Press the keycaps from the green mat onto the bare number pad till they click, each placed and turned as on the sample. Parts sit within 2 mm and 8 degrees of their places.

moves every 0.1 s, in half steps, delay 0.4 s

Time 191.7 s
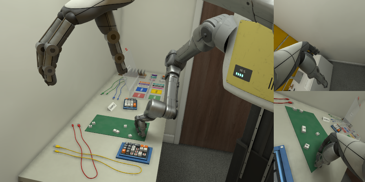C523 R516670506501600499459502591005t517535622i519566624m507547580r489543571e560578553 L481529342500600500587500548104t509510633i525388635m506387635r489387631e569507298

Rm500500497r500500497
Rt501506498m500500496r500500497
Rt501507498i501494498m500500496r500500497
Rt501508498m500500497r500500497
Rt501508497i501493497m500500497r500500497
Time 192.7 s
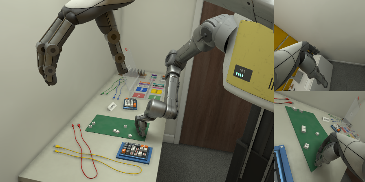C523 R516670506501600499459502591001t518538623i519563624m507547573r489543565e561578553 L481529342500600500587500548104t509510633i525388635m506387635r489387631e569507298

R501468494500492500500
R501462490500482502500t501508497m500501498r500501499
R501462482500466500500e479464517
R500466474500450500500e471458516
R498480469500440500500t501508497m500501500r500501499e472460514
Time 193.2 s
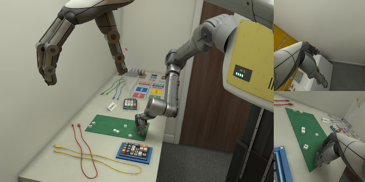C523 R516668506501600499458502591001t518538623i519563624m507547570r489544562e561577553 L481529342500600500588500548104t509510633i525388635m506387635r489387631e569507298

R500492468500436500500e476464511
R501498466498436500500e477466509
R501498466498436500500e475464509
R500498468498434500500e475462509
R499498465498434500500e473464506
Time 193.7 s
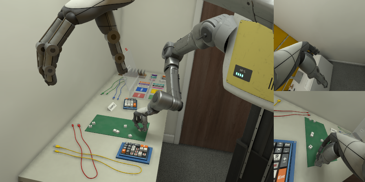C523 R515660500502600500426501567002t518538623i519563624m507548568r489546561e556568557 L481529342500600500587500548104t509510633i525388635m506387635r489387631e569507298

R499500465498434500500e473466504
R500500468498436500500e471466502
R500498468498436500500e472466500
R500498468498434500500e470466498
R499498465498434500500e470470496
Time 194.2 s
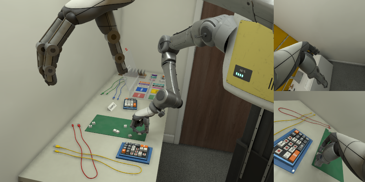C523 R515659491502600501401502515002t518538623i519563624m507549568r489546560e550560559 L481529342500600500588500548104t509510633i525388635m506387635r489387631e569507298

R499498465498434500500e469474494 L504500499
R499498465498434500500e469478492
R499498467498436500500e467482489
R499498467498436498500
R499500467498436498500
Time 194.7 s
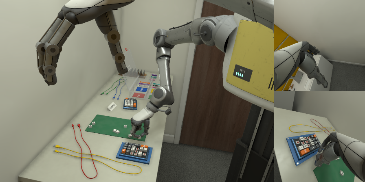C523 R514660483501600502409502458002t518538623i519563624m507549568r489546560e542552559 L481529342500600500587500548104t509510633i525388635m506387635r489387631e569507298

R499504467498438500500
R500508470500442500500
R499508476500456498500
R498506484500472498500
R501504492
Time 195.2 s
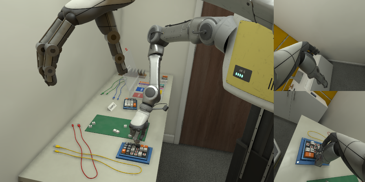C523 R514660475501600502448502415002t518538623i519563624m507549568r489546560e534548556 L481529342500600500587500548104t509510633i525388635m506387635r489387631e569507298

R503502496498496500500
hold
hold
hold
hold
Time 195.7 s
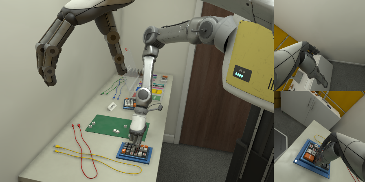C523 R513662470500600502474502404002t518538623i519563624m507549568r489546560e529549553 L481530342500600500588500548104t509510633i525388635m506387635r489387631e569507298

R500504498499502496500
R500508500497504492500
R500508500497502494500
R502506498
R504506501
R502504500
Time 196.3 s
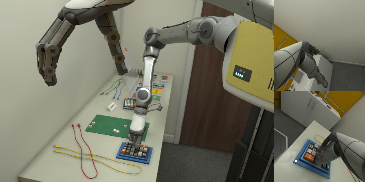C523 R513663470502600501474501404002t518538623i519563624m507549568r489546560e530550553 L481529342500600500587500548104t509510633i525388635m506387635r489387631e569507298

R502502498
hold
hold
hold
R502498500t501504499i501497499
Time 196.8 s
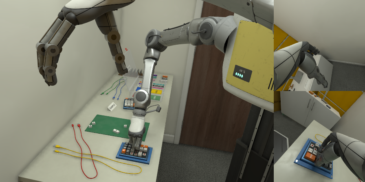C523 R513665470505600500473501404002t518538623i519563624m507549568r489546560e532553553 L481529342500600500588500548104t509510633i525388635m506387635r489387631e569507298

R502496500t500499500i500499500
Ri500501500
R502494498
R499490494t500498500i500502500m500500501r500500501
R496488487498500502500t499495500i499505500m500499505r500498505
R495490481487500506500t499495500i499505500m500499506r500499506
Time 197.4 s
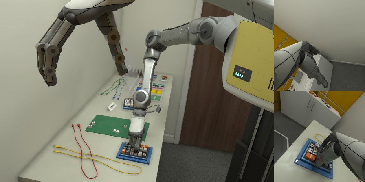C523 R513665470505600500473501404002t518538623i519563624m507549568r489546560e532553553 L481529342500600500587500548104t509510633i525388635m506387635r489387631e569507298

R495494479476500515500i499504500m500500506r500499506
R497498492480502515500m500500506r500499506
R500504502m500499506
R500512500m500500502r500499503
R498522498m499500502
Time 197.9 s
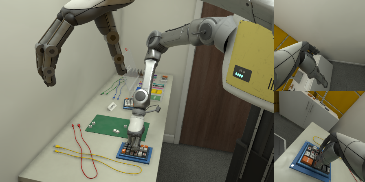C523 R512663467503600496473497404008t517534622i518568624m507548572r489545565e534555554 L481530341500600500588500548104t509510633i525388635m506387635r489387631e569507298

R500522500r500500501
R502522500
R502522500t499496503m500500501
Rt499495504
hold
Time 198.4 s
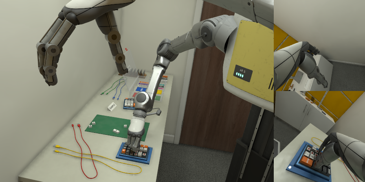C523 R511664466497599487473486405009t517534621i518570624m507548578r489543571e549565556 L481529342500600500588500548104t509510633i525388635m506387635r489387631e569507298

Rt499493505
Rt498491506i500501500
R503510494502500500500t497488506i499503500
R503498492510500497500t497487506
R503488492517498496500t497486506
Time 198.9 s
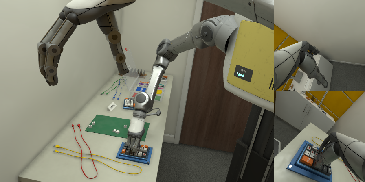C523 R511665466497599488473488405007t518536619i518570624m507547580r489544571e548566556 L482529342500600500588500548104t509510633i525388635m506387635r489387631e569507298

R503476496519500495500t497487505
R501472510515494496500t498490503
R499472522508486499500t500502499
R497482538502470500500t501507497
R492492557500454500500t502508497
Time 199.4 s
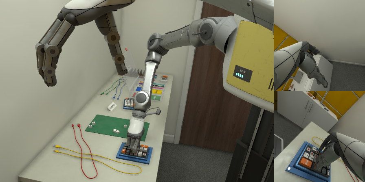C523 R511664465499600497473497404019t515525624i517573624m507547580r489544571e534558553 L481530341501600500587500549104t509510633i525388635m506387635r489387631e569507298

R486498571500442498500t501505498
R482500574500436498500e519508509
R480500574500434500500
R481500576500432500500
R483498574500432500500
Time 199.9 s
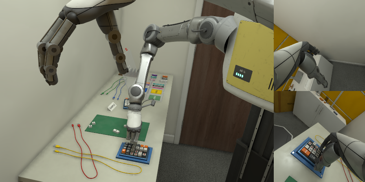C523 R509659475500600502499502400017t516527623i517573624m507547580r489544571e529547553 L482529342500600500588500548104t509510633i525388635m506387635r489387631e569507298

R483498576502434498500
R483500576502434500500
R481502576502432500500
R483508576502432500500
R481514576504432501500
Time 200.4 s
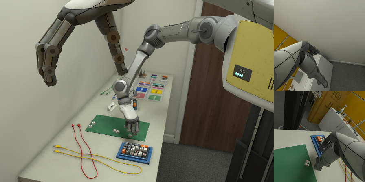C523 R504660495499600500556501417016t516528623i517573624m507547580r489544571e530547554 L481530341500600500587500548104t509510633i525388635m506387635r489387631e569507298

R484522572504436501500
R484526568502438500500
R488522555502450500500
R491516535504466501500
R496512518504482501500
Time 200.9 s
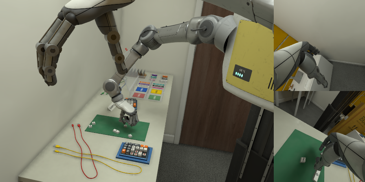C523 R499662515498600500593502463016t516528623i517573624m507547580r489544571e524549549 L481529342500600500588500548104t509510633i525388635m506387635r489387631e569507298

R499508506
hold
hold
hold
R503506496t500501500i500498500
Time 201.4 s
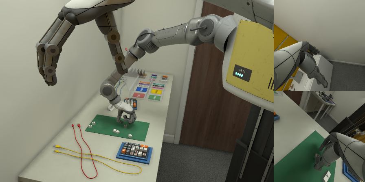C523 R496667526499600500600501495016t516528623i517573624m507547580r489544571e521553545 L481529342500600500587500548104t509510633i525388635m506387635r489387631e569507298

R501514496500498500500t501505500i501495500
R503514496t501506500i501494500
R502508498t501506500i501494500
Rt501506500i500494500
Rt501506500i500494500
Rt501506500i501494500
